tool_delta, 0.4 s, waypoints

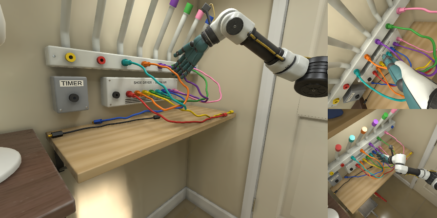R 20 -67 610, -92 35 -18, 2 50 87, 29, tips 56 104 74, 26 144 97, 4 153 102, -18 145 98, -40 123 85. Base. Camera 979, 1 20 98, 100 -3 0

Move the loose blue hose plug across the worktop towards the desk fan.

R485565533500500501501t499500500i500500500m500499501r500502498l500500500 B500500500
